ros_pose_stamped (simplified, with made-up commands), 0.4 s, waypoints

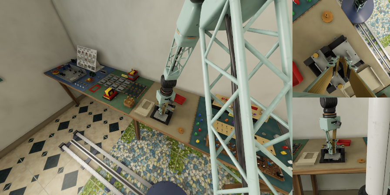R 578 370 61, 0 0 -100, -72 70 0, 16. Camera 51 248 782, 61 33 -72, 48 -88 0
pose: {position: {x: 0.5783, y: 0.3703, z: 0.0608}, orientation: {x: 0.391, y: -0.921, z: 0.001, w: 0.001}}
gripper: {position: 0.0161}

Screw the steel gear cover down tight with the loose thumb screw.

pose: {position: {x: 0.5783, y: 0.3703, z: 0.0608}, orientation: {x: 0.393, y: -0.920, z: 0.000, w: 0.001}}
gripper: {position: 0.0311}
